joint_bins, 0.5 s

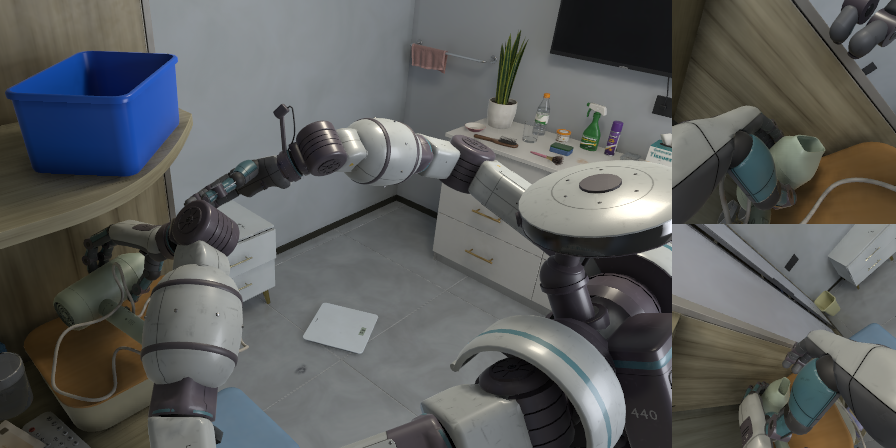R joints 131 14 -75 97 -114 57 -29, 731 328 280, 6 97 -22, 82 -17 -54, 90, tips 21 3 153, 30 113 155, 6 113 154. L joints 93 67 -35 115 -147 89 -136, 764 500 163, 34 33 -88, -85 -30 -44, 70, tips 15 -14 153, 31 -103 155, 7 -105 155. Torso joints 383. Camera -127 819 781, 62 -61 -49, -69 -72 3

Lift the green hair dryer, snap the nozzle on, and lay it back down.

126 133 129 133 128 128 128 194 128 128 128 128 128 128 128 128 128 119 129 118 128 113 116 121 119 128 128 128 128 128 128 128 128 128 131
